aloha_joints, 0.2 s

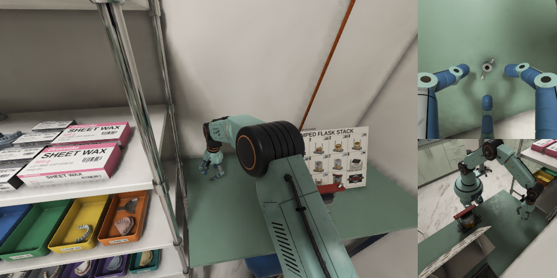R joints -9 41 74 -2 58 -20, 587 90 55, 0 0 -100, 87 50 0, 60, tips 0 -38 147, 32 18 146, -33 19 146. Torso joints 278. Base. Camera 59 196 663, 79 -13 -60, -16 -99 0
[-0.151, 0.722, 1.283, -0.028, 1.004, -0.354, 0.42, 0.000, -0.038, 0.147, 0.032, 0.018, 0.146, -0.033, 0.019, 0.146, 0.278, 0.000, 0.000, 0.000]

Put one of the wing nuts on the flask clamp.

[-0.151, 0.735, 1.297, -0.028, 0.977, -0.352, 0.36, 0.000, -0.033, 0.147, 0.028, 0.016, 0.146, -0.029, 0.017, 0.146, 0.278, 0.000, 0.000, 0.000]
